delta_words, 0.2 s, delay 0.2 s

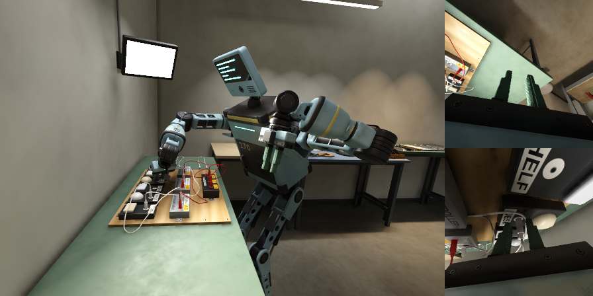R -306 396 1057, -39 77 51, -80 0 -60, 27. L 161 199 668, -17 98 -11, 54 0 -84, 27. Base. Camera 443, 1 21 98, 100 -5 0

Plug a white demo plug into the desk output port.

R right 20 up 66 near 12 tipnear 1 ccw 4 tipright 1 L right 0 B500500500
